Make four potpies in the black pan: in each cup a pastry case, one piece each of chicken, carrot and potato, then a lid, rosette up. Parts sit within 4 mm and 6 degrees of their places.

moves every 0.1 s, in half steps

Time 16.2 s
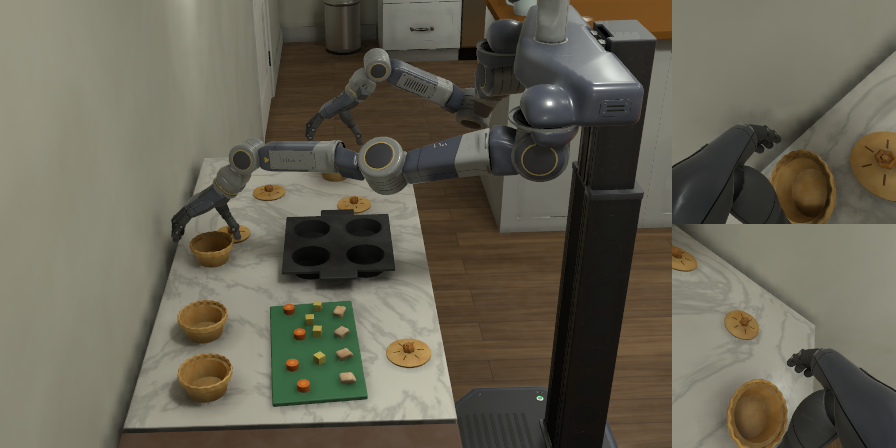C531 R492736763500600500401500514096t515481619i521613620m504614622r487614618l472611597e587721773 L421745660500600501599500486096t515519620i521388620m504386621r487386618l472389598e519688624

R504498498 B501500500
R510498496 L510498496 B503499500
R514498492 L516498494 B506498500
R516498492 L520500492 B508497500
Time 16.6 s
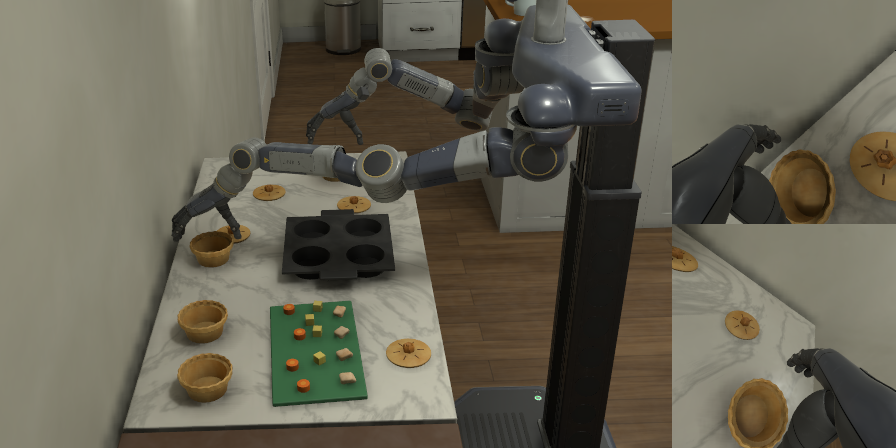C531 R493736762500600500401500514096t515481619i521613620m504614622r487614618l472611597e586721773 L421745660500600501599501486096t515519620i521388620m504386621r487386618l472389598e518691621

R518500494 L522500492 B509497500
R520500494 L522500492 B510497500
R522498492 L522498492 B509497500
R520496492e512498500 L520498492 B508497500
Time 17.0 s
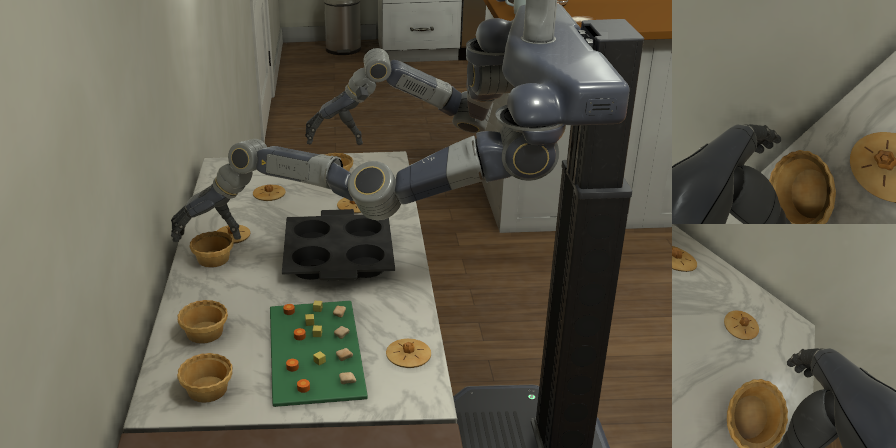C531 R492736763500600500401500514096t515481619i521613620m504614622r487614618l472611597e585723773 L421745660500600501599500486096t515519620i521388620m504386621r487386618l472389598e514697614

R516498494 L518498492 B506498500
R510498496 L512496496 B504498500
R506498496
hold
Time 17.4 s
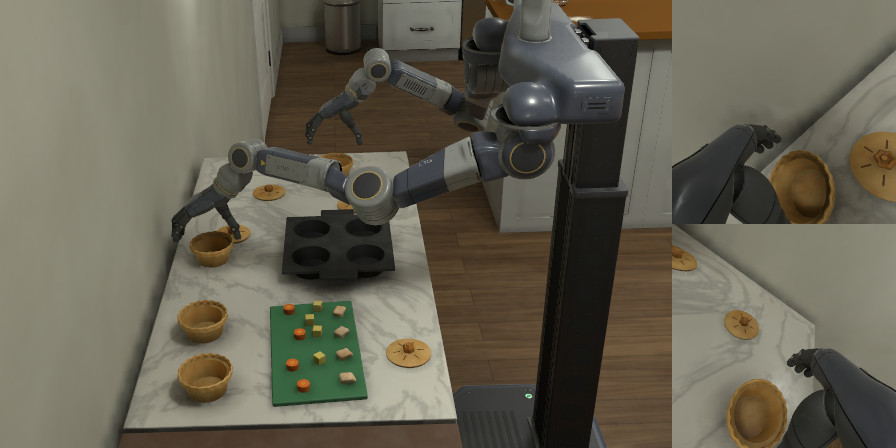C531 R492736763500600500401500514096t515481619i521613620m504614622r487614618l472611597e585723774 L421745661500600501599500487096t515519620i521388620m504386621r487386618l472389598e513698612

hold
hold
hold
hold
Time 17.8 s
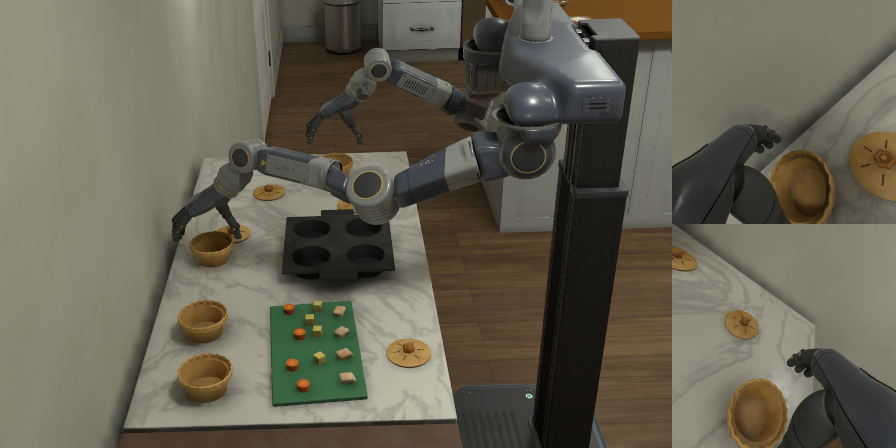C531 R493736763500600500401500514096t515481619i521613620m504614622r487614618l472611597e585723774 L421745661500600501599500486096t515519620i521388620m504386621r487386618l472389598e513698612

L502498498500508500500
L502498496498514500500
L502500494498510500500
L504498496500504500500
